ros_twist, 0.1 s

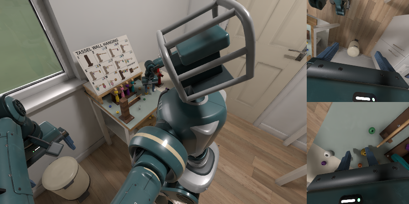R 396 -307 46, 0 0 -100, 69 72 0, 43. L 288 391 318, 0 0 -100, 0 100 0, 110. Base. Camera -30 388 724, 35 -62 -70, -86 -51 3

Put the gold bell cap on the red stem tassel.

right_twist: {linear: {x: 0.058, y: 0.004, z: -0.005}, angular: {x: 0.00, y: 0.01, z: -0.68}}
right_gripper: {position: 0.043}
left_twist: {linear: {x: 0.000, y: 0.000, z: 0.000}, angular: {x: 0.00, y: 0.00, z: 0.00}}
left_gripper: {position: 0.110}
cmd_vel: {linear: {x: 0.000, y: 0.000}, angular: {z: 0.00}}
